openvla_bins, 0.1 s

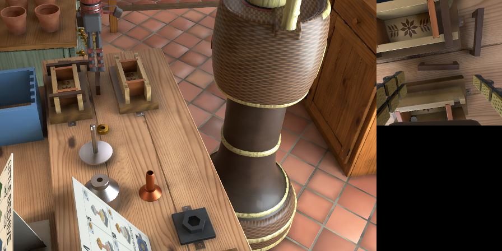R -301 -220 1481, -4 75 66, -16 -66 74, 126. Base. Camera 941, 5 -75 -66

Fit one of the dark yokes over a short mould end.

128 128 128 128 128 128 243 128 128 128
